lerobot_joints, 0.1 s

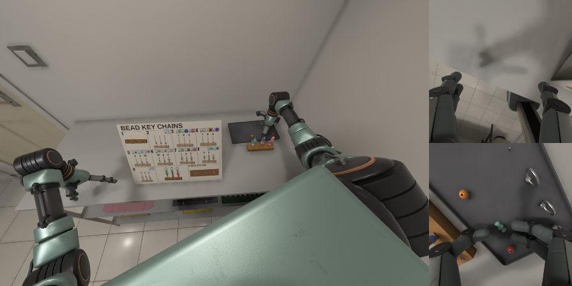R joints 23 41 63 38 -93 35, 486 -550 819, -2 3 -100, 61 -79 -4, 31, tips 0 -25 129, 12 24 130, -12 23 130. L joints 23 17 90 17 -113 90, 522 340 876, 0 0 -100, 0 -100 0, 126, tips 0 75 145, 12 -74 147, -12 -74 147. Torso joints 734. Base. Camera 119 -33 1486, 52 -26 -81, -44 -90 0
{"right_j1.pos": 22.8, "right_j2.pos": 40.5, "right_j3.pos": 63.0, "right_j4.pos": 38.0, "right_j5.pos": -93.2, "right_j6.pos": 35.3, "right_grip.pos": 24, "right_thumb_x.pos": 0.0, "right_thumb_y.pos": -24.6, "right_thumb_z.pos": 128.9, "right_index_x.pos": 11.5, "right_index_y.pos": 23.8, "right_index_z.pos": 130.4, "right_middle_x.pos": -11.5, "right_middle_y.pos": 22.8, "right_middle_z.pos": 130.0, "left_j1.pos": 23.3, "left_j2.pos": 17.0, "left_j3.pos": 89.9, "left_j4.pos": 16.9, "left_j5.pos": -113.2, "left_j6.pos": 90.0, "left_grip.pos": 100, "left_thumb_x.pos": 0.0, "left_thumb_y.pos": 75.1, "left_thumb_z.pos": 145.4, "left_index_x.pos": 11.5, "left_index_y.pos": -74.1, "left_index_z.pos": 146.5, "left_middle_x.pos": -11.5, "left_middle_y.pos": -74.1, "left_middle_z.pos": 146.5, "t1.pos": 734.1, "forward.pos": 0.0, "left.pos": 0.0, "turn_left.pos": 0.0}

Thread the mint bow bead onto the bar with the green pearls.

{"right_j1.pos": 22.3, "right_j2.pos": 41.2, "right_j3.pos": 63.8, "right_j4.pos": 39.2, "right_j5.pos": -92.8, "right_j6.pos": 55.7, "right_grip.pos": 24, "right_thumb_x.pos": 0.0, "right_thumb_y.pos": -24.5, "right_thumb_z.pos": 128.9, "right_index_x.pos": 11.5, "right_index_y.pos": 23.8, "right_index_z.pos": 130.4, "right_middle_x.pos": -11.5, "right_middle_y.pos": 22.9, "right_middle_z.pos": 129.9, "left_j1.pos": 23.3, "left_j2.pos": 17.0, "left_j3.pos": 90.0, "left_j4.pos": 16.9, "left_j5.pos": -113.2, "left_j6.pos": 90.0, "left_grip.pos": 100, "left_thumb_x.pos": 0.0, "left_thumb_y.pos": 75.2, "left_thumb_z.pos": 145.4, "left_index_x.pos": 11.5, "left_index_y.pos": -74.1, "left_index_z.pos": 146.5, "left_middle_x.pos": -11.5, "left_middle_y.pos": -74.1, "left_middle_z.pos": 146.5, "t1.pos": 734.1, "forward.pos": -0.1, "left.pos": 0.0, "turn_left.pos": 0.0}
